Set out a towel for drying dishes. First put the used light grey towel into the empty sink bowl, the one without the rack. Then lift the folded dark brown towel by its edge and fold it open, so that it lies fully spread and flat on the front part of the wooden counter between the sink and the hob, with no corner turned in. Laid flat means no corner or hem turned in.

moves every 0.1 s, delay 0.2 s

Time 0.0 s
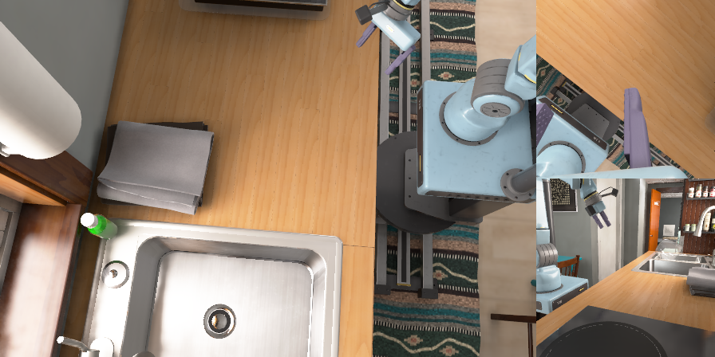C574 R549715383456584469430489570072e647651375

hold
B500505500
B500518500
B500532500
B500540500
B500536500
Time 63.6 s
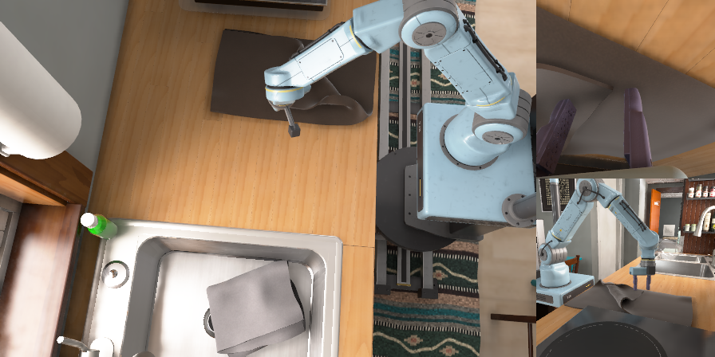C574 R507782379496598518417507445048e570678377

R506501504500500500482
R507500505
R507501504500500500489
R507501505
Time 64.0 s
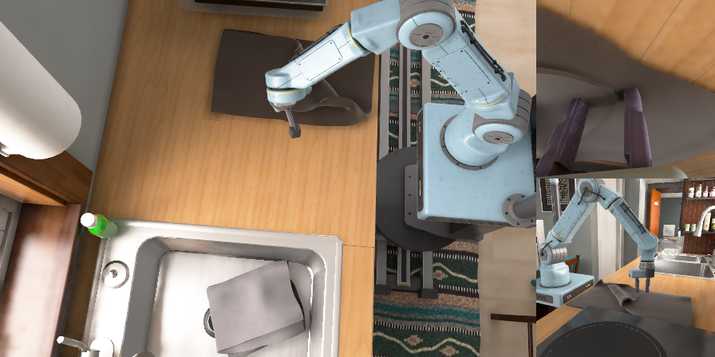C574 R508784380497598518416507446030e570678377

R507500505500500500486
R507500505
R507500505500500500485
R507501505
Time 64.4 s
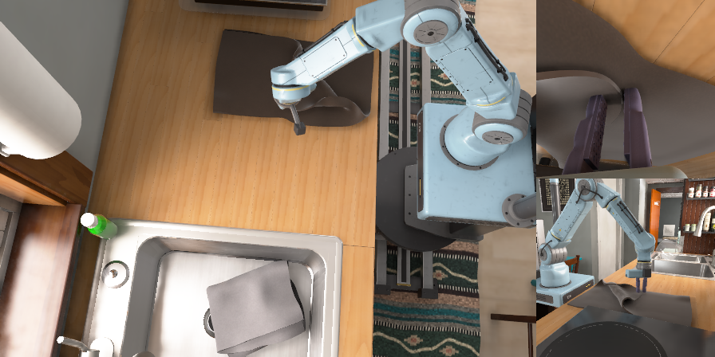C574 R511784382497598518416507446014e572677378

R506501504
R504501502
R502501501
hold
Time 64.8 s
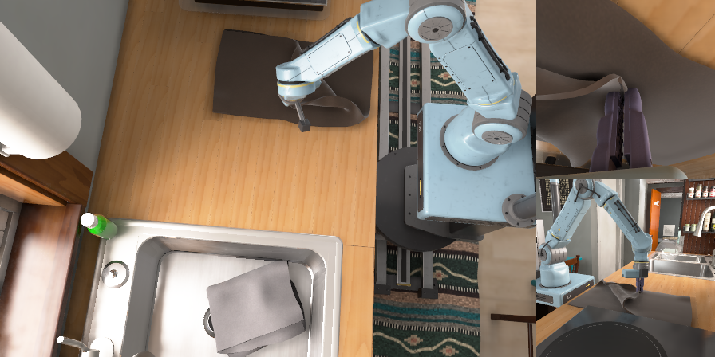C574 R514783384497598518416507446003e573675378

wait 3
R503498500500499500500
R505493499499498501500
R509486497498497502500e516488504
R513479496498496503500e524483504
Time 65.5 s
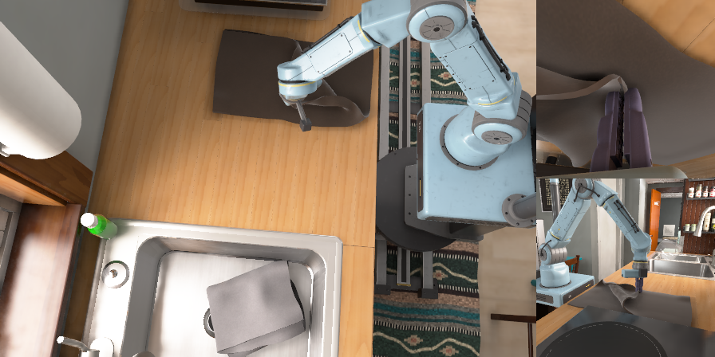C574 R515783384496598518417507445003e574675378

R516473494498495504500
R519470493498493505500
R521469492498490504500
R523469491497487502500
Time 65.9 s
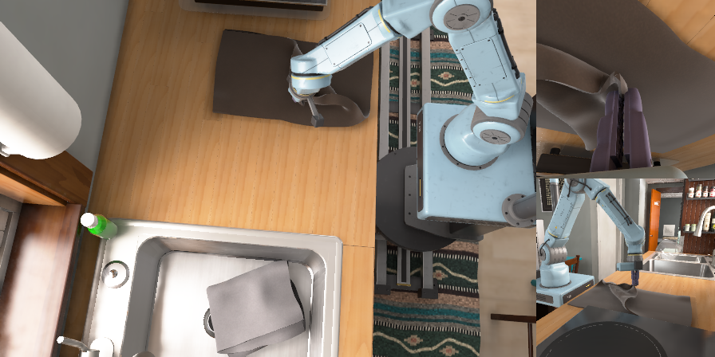C574 R520774382491598515420502440003e584668379

R525469489498484500500
R528469488499480499500
R531471485499477498500
R533473484499474497500
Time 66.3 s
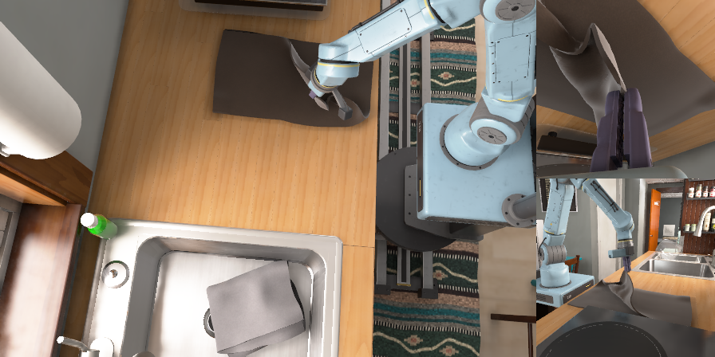C574 R530761378484598510433497426003e601659377

R532476481500473496500
R529480478501473497500
R524489473502474498500
R520498468502475498500
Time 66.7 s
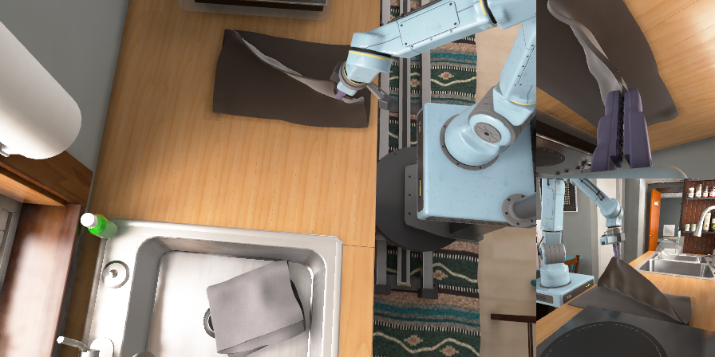C574 R544748371486599504465498406003e619652369

R513506463502476499500
R509512459503477501500
R508516457503478501500
R507518459503480501500
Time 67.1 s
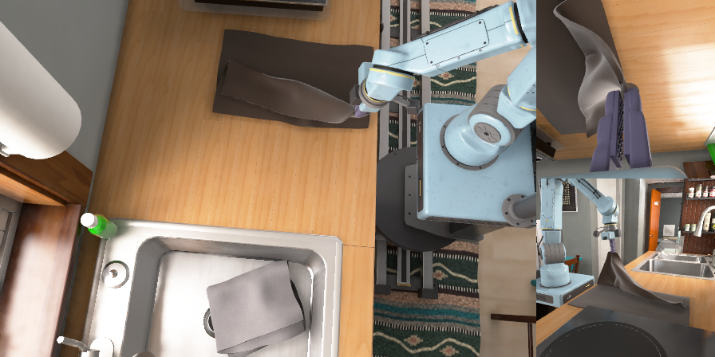C574 R553747357487599501502502400003e627651361

R505519462503482502500
R504520464502485503500
R504521467502488503500
R503522470503490503500e468507502
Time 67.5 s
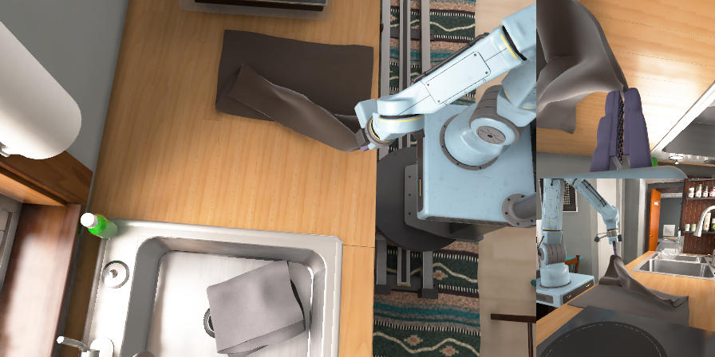C574 R556754339484599502532507406003e622652361

R502523472503492503500e466509497
R501523474503493503500
R501523475503494503500
R501523476503494503500
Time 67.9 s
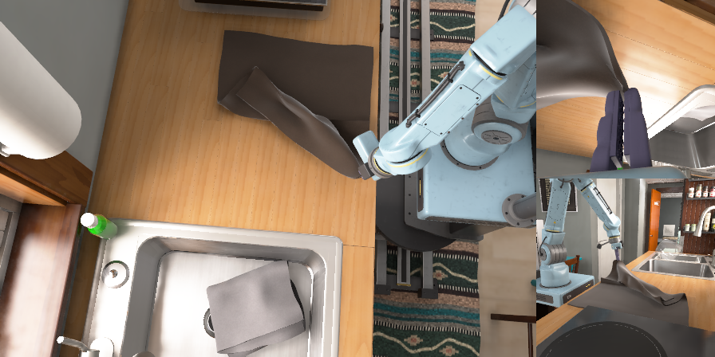C574 R557764325480598504546513412003e608655362

R500523476503494504500
R500522476503495504500
R501520478503495503500
R501517482502496503500
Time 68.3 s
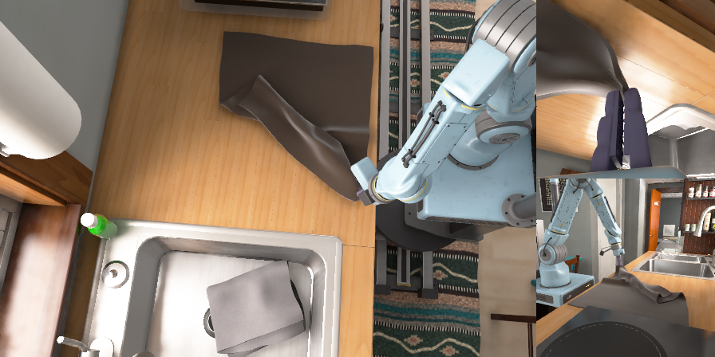C574 R557775314474596506554519418003e596660353

R501512488501497502500
R500507493501498501500
R500503497
hold
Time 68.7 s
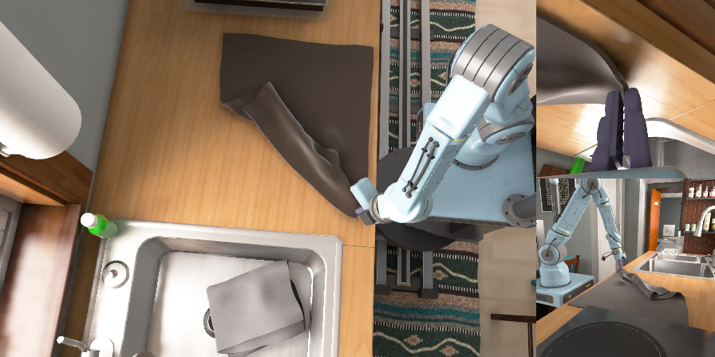C574 R557782306470595507558524422003e589665344

hold
hold
hold
R500500500500500500510
R500500500500500500504
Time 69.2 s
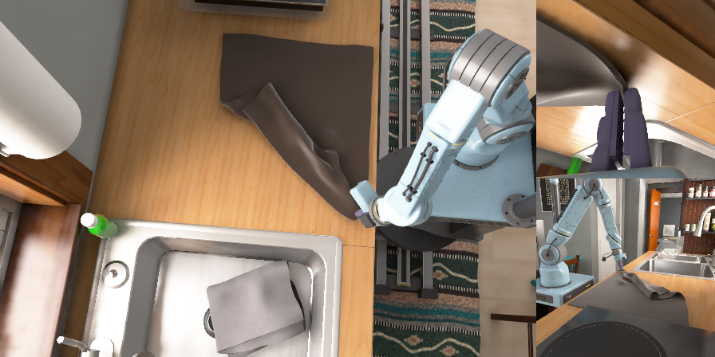C574 R557783306470595508558525422003e588665342

R500499500500500500507
hold
R500498500500500500518
hold
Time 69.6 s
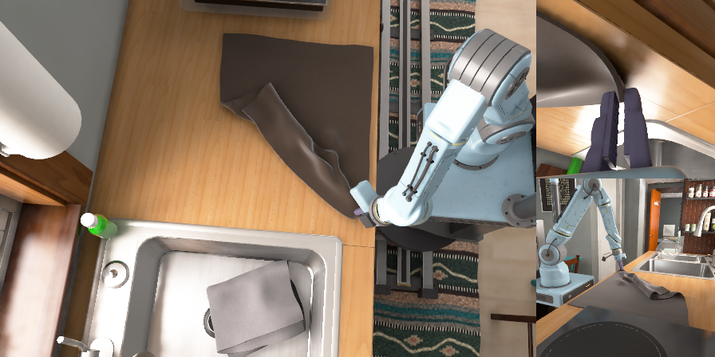C574 R557783306470595508558525422011e588665343

R500497500500500500516
R500494499
R499487498
R498477496500501500500
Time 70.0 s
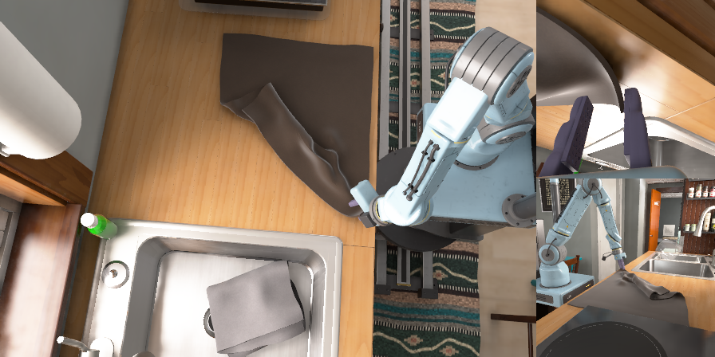C574 R557781306470595508558525422035e589665343

R492474500498506500500
R484480509494513500500
R474489519491520500505
R467495526489526500500
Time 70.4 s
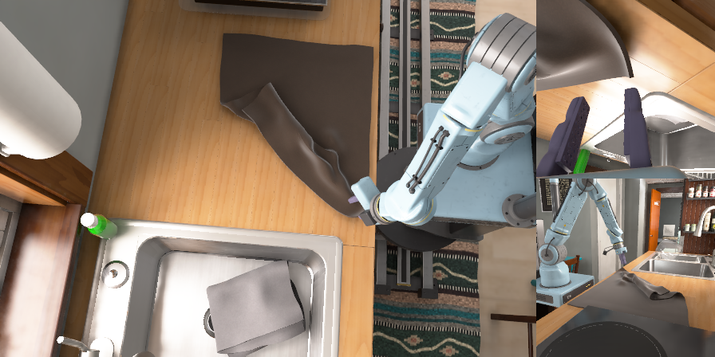C574 R555772306470595507552523418035e594661347

R463499530487530500506
R462500532486531500500
R462499532487531501500e488505522
R462499531487530501500e487507522
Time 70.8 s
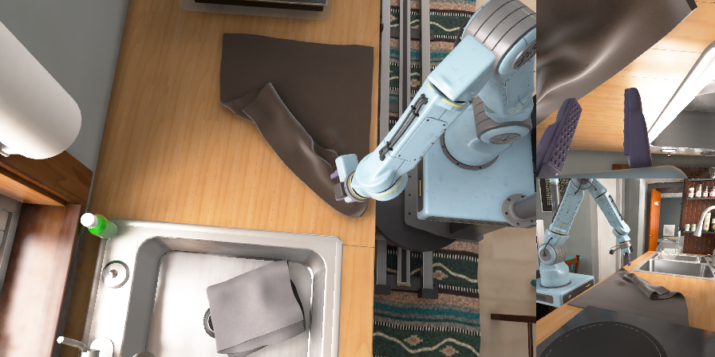C574 R540770317472596502515506401043e593661355

R463500531488530499504
R463500531490531498500
R463500531491531497500
R464499532493531496500
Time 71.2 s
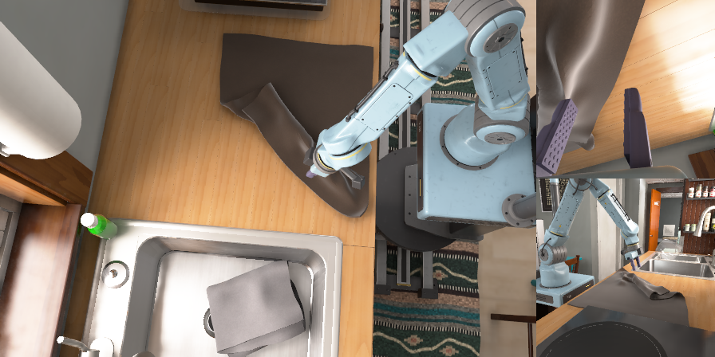C574 R524770331472596497468488406047e588664364

R464500533495531494500
R465500531496531492500
R465500531496531491500
R465500531497531491500e473523510
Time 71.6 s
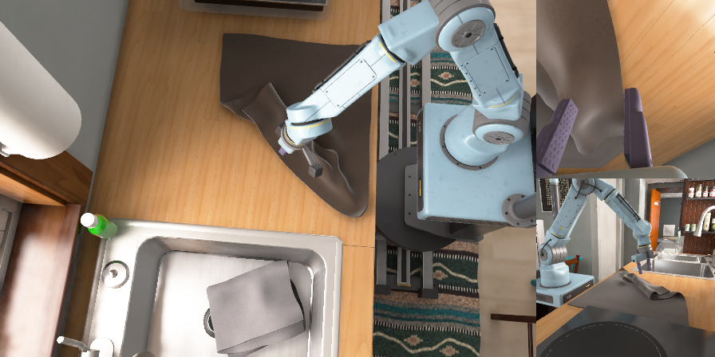C574 R508770345479598500427484433047e580669370

R465500531497531490500
R466501531497531490500
R468500528498529491500
R471500525498526492500
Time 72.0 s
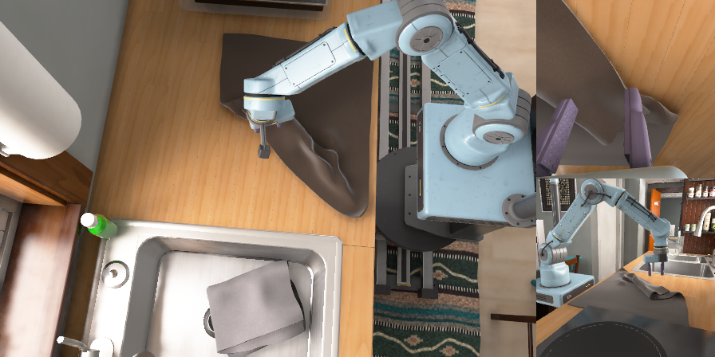C574 R493770360495600501403495476047e568680374

R478500519498520494500
R486500513499513496500
R492500506500507498500
R497501502500503500500
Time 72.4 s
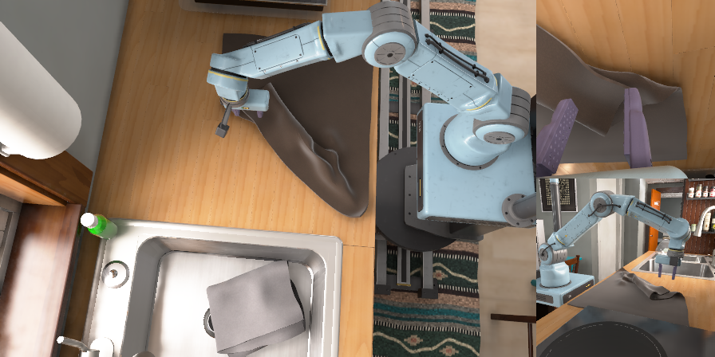C574 R482770369506600497401506511047e557692375

hold
hold
hold
R500503502
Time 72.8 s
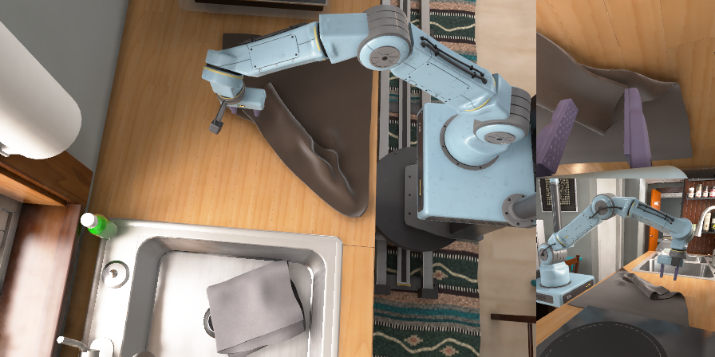C574 R480770370507600497402507516047e555695375

R500506504
R500513506
R500519508
R500521509
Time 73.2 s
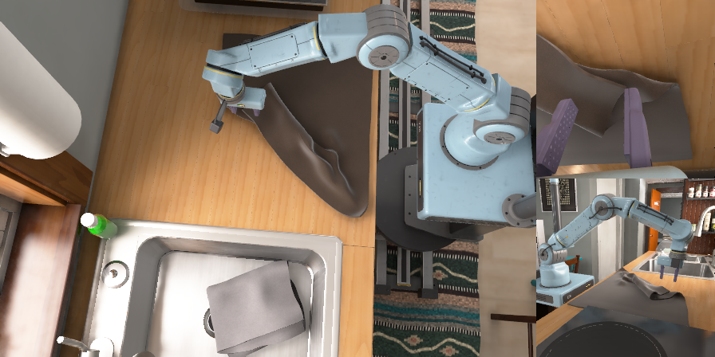C574 R480772372506600497401507516047e555695376

R500520508
R500518504
R500515502
R500510500
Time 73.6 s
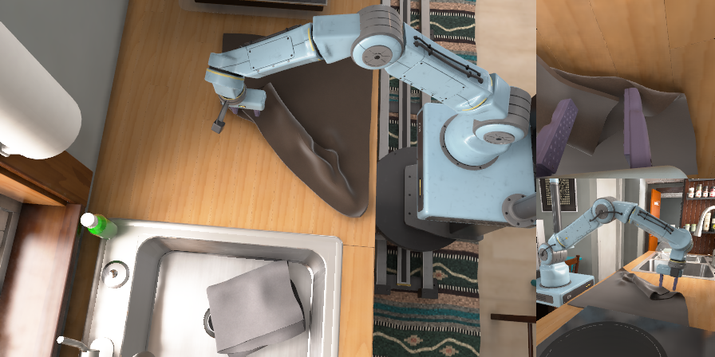C574 R480781375506600497401507516047e553699378

R501506500500500500492
R504503499
R507501499500500500482e504496505
R508501499e505494505
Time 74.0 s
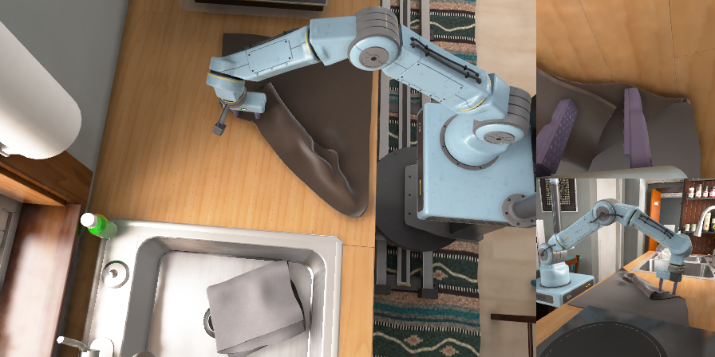C574 R481784375507600497401507515045e552701379

R507501499500500500488
R508501499
R508501500500500500486
R508501500
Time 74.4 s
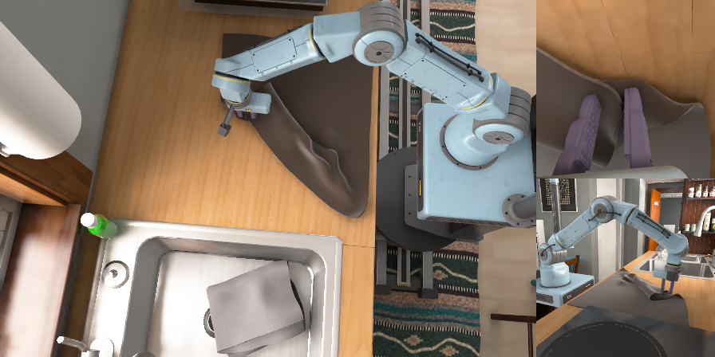C574 R484784374507600497402508516020e554698380

R508500499500500501486
R508501499
R507501499
R504501500
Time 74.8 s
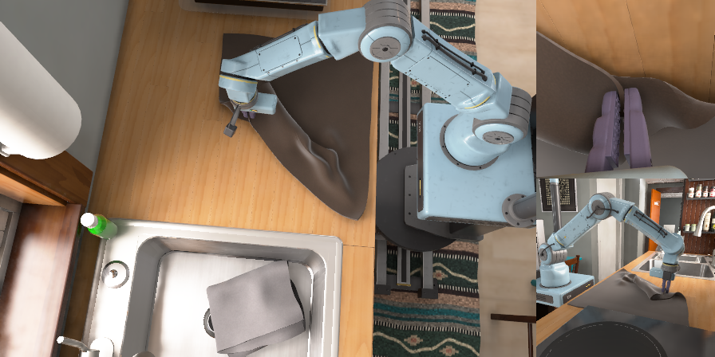C574 R488784374506600497401507516003e556695380

hold
hold
hold
R499498496500499503500
R496493492501498507500
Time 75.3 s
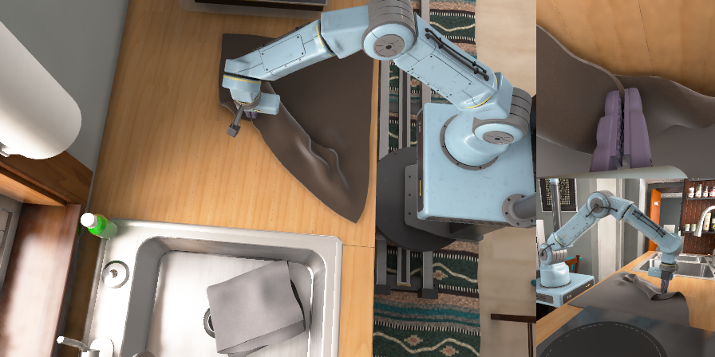C574 R489784374506600497401507516003e557693380

R491486485502497514500
R487480478502496520500
R485477473502492522500
R482478469503487522500
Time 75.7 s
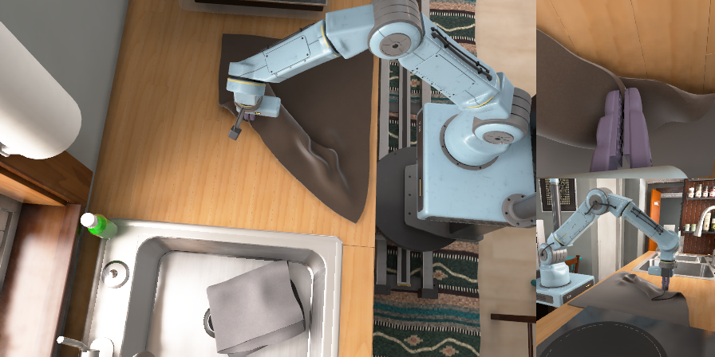C574 R487781370495600499401495513003e560689378

R481481464504483520500
R481485461505480517500
R481491460506478513500e497502486
R481497458507478509500e491508489
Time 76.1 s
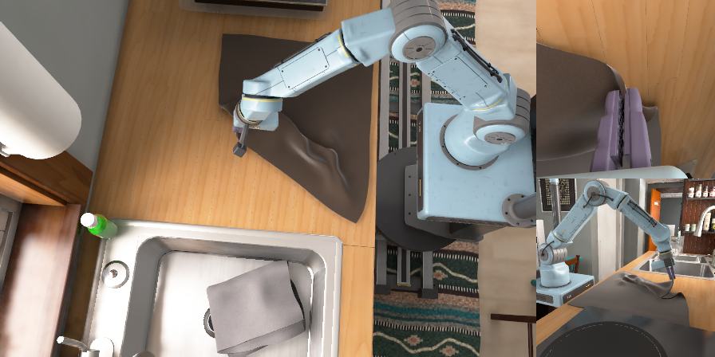C574 R479771357464593499407464494003e566681371

R482502457507478505500e485515488
R483506458506480501500
R485512462505484499500
R486515467504488498500
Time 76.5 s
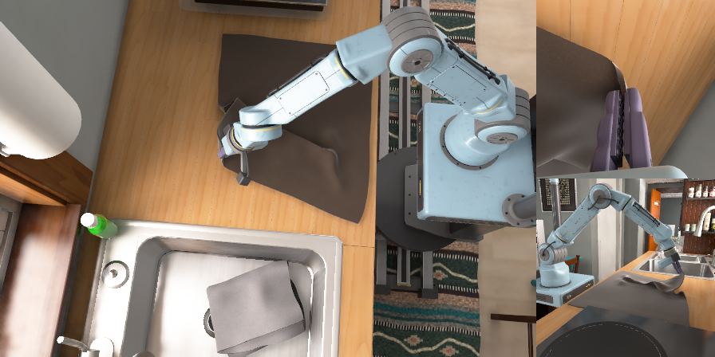C574 R471769338452588493421454461003e562684365

R488518470503491498500
R490519473502494497500
R491517476502495497500
R492515480502496498500
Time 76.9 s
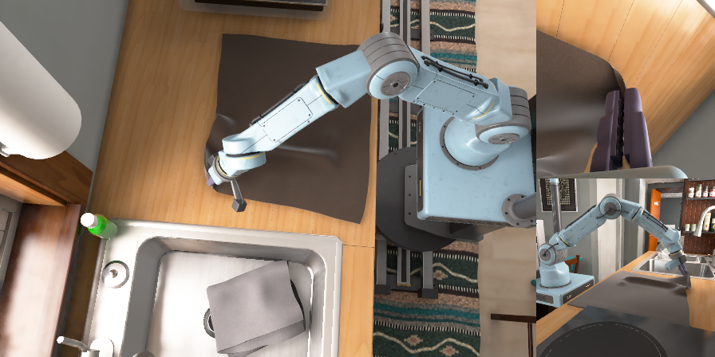C574 R465776323456589490429459443003e554695359

R495511486501497499500
R497507492
hold
R499501499501500499500
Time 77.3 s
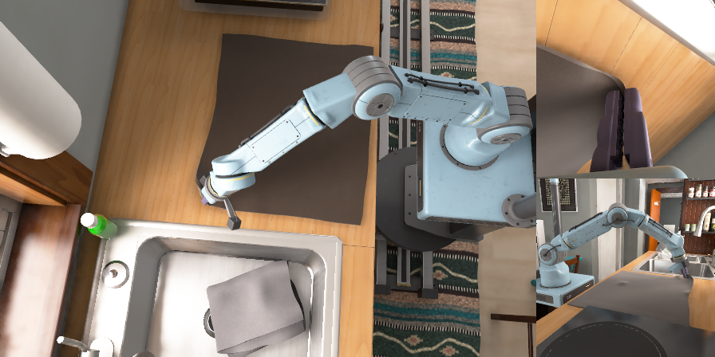C574 R461782314460591489431463438003e549703353

hold
hold
hold
hold
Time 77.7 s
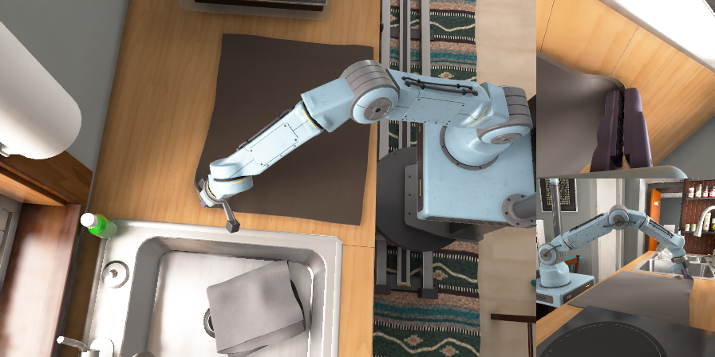C574 R461783313461592490431464438003e548705352

hold
R500500500500500500510
R500500500500500500504
R500499500500499500505
hold
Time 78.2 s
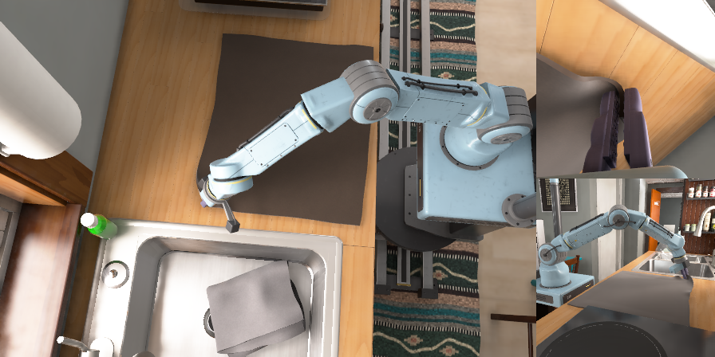C574 R461783313461592490431463438011e548705352

R500499501500500500513
R500498500
R500498500500500500517
R500498500
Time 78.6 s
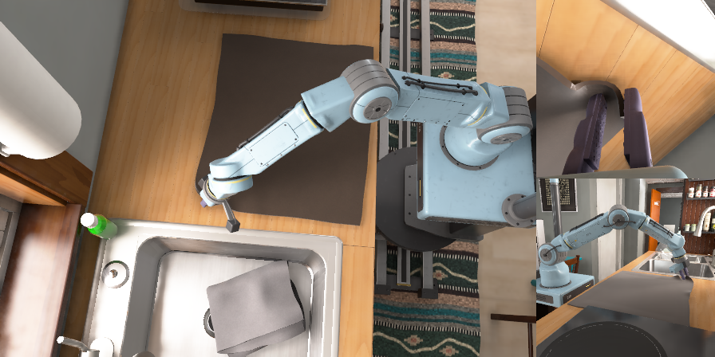C574 R461782313461591489431463437022e548704352

R501494501
R503483502500501500500
R506469502499502501500
R512462498497504501500
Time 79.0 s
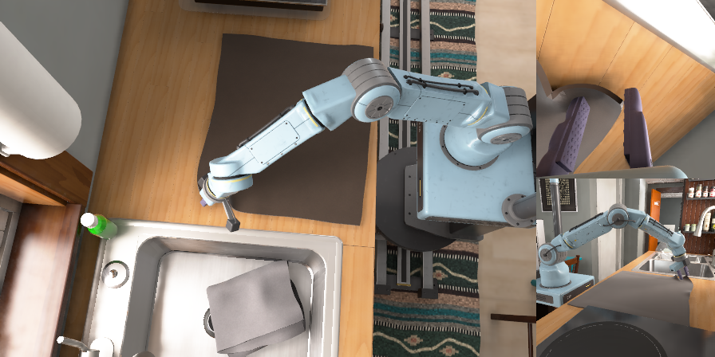C574 R461780314461592490431464438035e549703352

R517461492495507500500e518472504
R522460487493510500500
R526459485491512500500
R529458483490513500500
